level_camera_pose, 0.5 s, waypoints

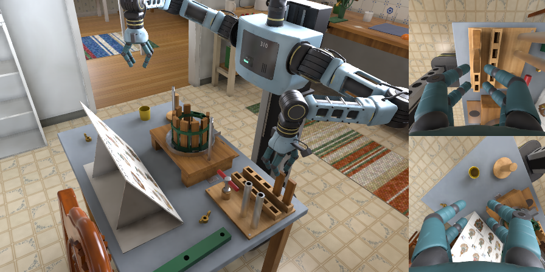R -239 442 1083, 0 100 0, 100 0 -4, 36, tips 19 -26 131, 19 26 131, -19 26 131, -19 -26 131. L 252 604 678, 0 100 1, -83 0 -55, 23, tips 19 19 131, 19 -19 131, -19 -18 131, -19 19 131. Base. Camera 734, 2 59 81, 100 -4 0
R440611521500600500600500496036t500500500i500500500m500500500r500500500 L563651420500600501417500445023t500500500i500500500m500500500r500500500 B500500500

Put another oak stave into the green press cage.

R440611521500600500600500496037i500501500 L563654420500600500417500444023
